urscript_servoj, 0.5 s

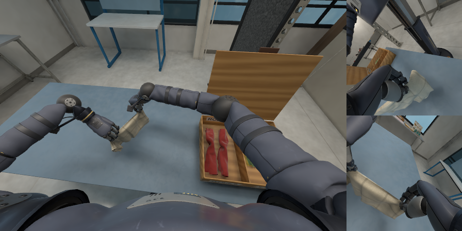R joints 69 -4 -86 68 58 -52 19, 537 200 183, 0 0 -100, 55 84 0, 0, tips 17 44 122, 21 58 125, 4 53 123, -12 52 122, -27 53 109. L joints 21 67 -31 106 105 -87 -101, 375 308 184, 12 -8 -99, 55 83 0, 0, tips 16 -46 122, 22 -57 125, 3 -53 125, -12 -50 122, -28 -52 109. Torso joints 835. Base. Head 0 54. Camera 123 0 716, 58 0 -81, 0 -100 0
servoj([1.2086, -0.0644, -1.4990, 1.1893, 1.0038, -0.9009, 0.3340]) # right
rq_move(255) # right
set_thumb([0.017, 0.044, 0.122]) # right
set_index([0.021, 0.058, 0.125]) # right
set_middle([0.004, 0.053, 0.123]) # right
set_ring([-0.012, 0.052, 0.122]) # right
set_little([-0.027, 0.053, 0.109]) # right
servoj([0.3737, 1.1713, -0.5395, 1.8561, 1.8350, -1.5111, -1.7646]) # left
rq_move(255) # left
set_thumb([0.016, -0.046, 0.122]) # left
set_index([0.022, -0.057, 0.125]) # left
set_middle([0.003, -0.053, 0.125]) # left
set_ring([-0.012, -0.050, 0.122]) # left
set_little([-0.028, -0.052, 0.109]) # left
set_torso([0.835])
set_base([0.000, 0.000, 0.0000])
set_head([-0.0005, 0.9478])

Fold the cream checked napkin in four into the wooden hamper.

servoj([1.1810, -0.0496, -1.5091, 1.1991, 0.9650, -0.8735, 0.3535]) # right
set_thumb([0.017, 0.056, 0.117]) # right
set_index([0.020, 0.047, 0.121]) # right
set_middle([0.004, 0.052, 0.123]) # right
servoj([0.3507, 1.1664, -0.5528, 1.8665, 1.7966, -1.4798, -1.7664]) # left
rq_move(254) # left
set_thumb([0.017, -0.058, 0.116]) # left
set_index([0.020, -0.046, 0.122]) # left
set_middle([0.004, -0.050, 0.123]) # left
set_ring([-0.012, -0.049, 0.122]) # left
set_base([0.000, 0.000, 0.0004])
set_head([-0.0016, 0.9476])
